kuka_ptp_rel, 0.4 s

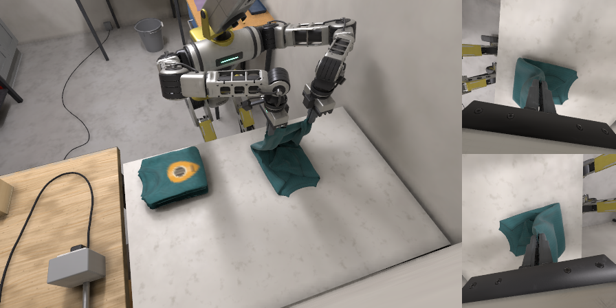R joints 117 11 -101 77 117 -91 -20, 458 -10 194, 0 0 -100, -99 11 1, 4. L joints 112 33 -95 86 109 -99 -42, 474 147 193, -1 0 -100, 99 -10 -1, 4. Torso joints 282. Base. Camera 899 -345 856, -52 22 -83, 43 90 -3

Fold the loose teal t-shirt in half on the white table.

R: PTP_REL {A1 -2.95, A2 -1.63, A3 -0.96, A4 -6.59, A5 -1.70, A6 -0.22, A7 -5.28}
R: GRIP(0.0)
L: PTP_REL {A1 -1.92, A2 -4.35, A3 -2.18, A4 -8.42, A5 -0.31, A6 0.72, A7 -4.59}
L: GRIP(0.0)
